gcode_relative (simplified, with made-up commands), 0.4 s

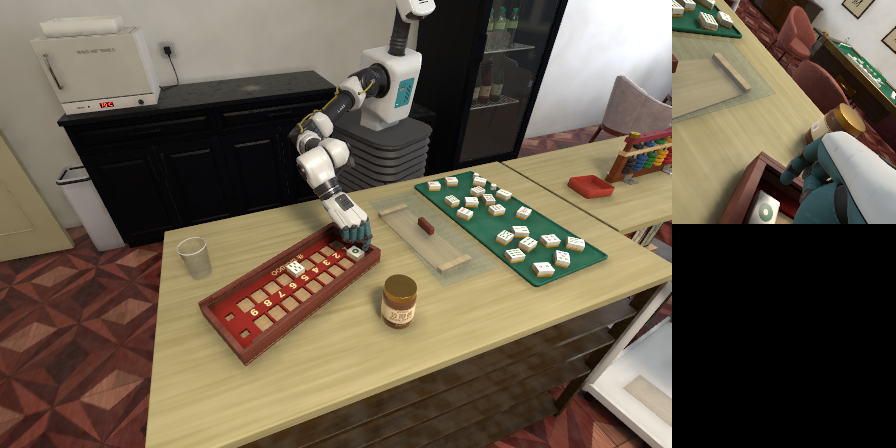R 516 -630 59, 10 3 -99, 99 9 10, 27, tips 15 18 124, 15 76 125, 7 43 66, -10 41 59, -22 41 52. Base. Camera 1004 -1081 611, -63 50 -60, 64 77 -3

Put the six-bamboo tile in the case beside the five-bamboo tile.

G91 G1 X39.8 Y67.4 Z18.6 A0.0 B-7.2 C-3.6 S27.6
M100 (middle) 0.0 1.1 4.0
M100 (ring) 0.1 -0.1 1.0
M100 (little) 0.3 -2.0 1.9
